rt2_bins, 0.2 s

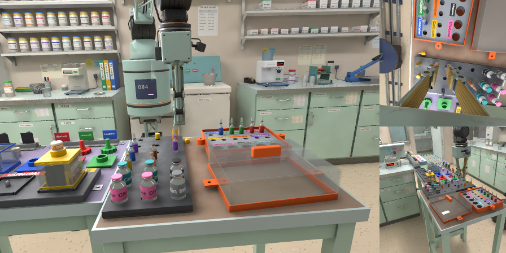R 855 164 129, -1 1 -100, 100 -1 -1, 27. Base. Camera 1572 137 306, -96 8 -29, 9 100 -3

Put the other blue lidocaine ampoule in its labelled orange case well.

0 146 96 128 128 128 128 216 128 128 128
